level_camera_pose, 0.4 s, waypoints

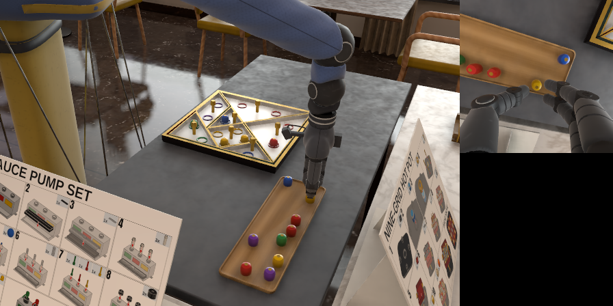R 217 677 937, 1 100 6, 23 -6 97, 26, tips 0 -25 176, 15 24 178, -15 24 178. Base. Camera 737, 1 53 85, 100 -2 0
R554669484501600506523494597026t500500500i500500500m500500500 B500500500

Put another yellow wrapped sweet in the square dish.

R554670484501600505523495597026
